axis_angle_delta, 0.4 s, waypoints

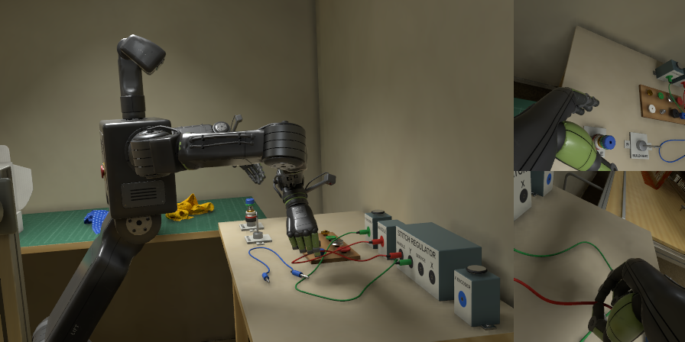R 417 -278 54, 20 -6 -98, -33 -94 -1, 0, tips 18 36 106, 20 49 107, 7 45 63, -10 42 56, -22 42 51. L 444 367 193, -24 -83 -51, -88 -3 47, 96, tips 15 12 123, 21 -106 124, 4 -106 125, -13 -107 122, -28 -104 102. Base. Camera -111 -1498 471, 30 94 -14, 95 -31 -5

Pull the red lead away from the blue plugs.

right position: 0.5 -0.6 -0.1; rotation: -0.07 0.06 -1.00 1.0; gripper: 0.0; thumb: 0.0 0.7 -0.4; index: 0.1 -0.8 -0.5; middle: 0.0 0.0 0.1; ring: 0.0 0.1 -0.1; little: 0.1 -0.1 0.1
left position: 0.1 0.0 0.0; rotation: 0.73 -0.67 -0.14 0.6
base: 0.0 0.1 0.0
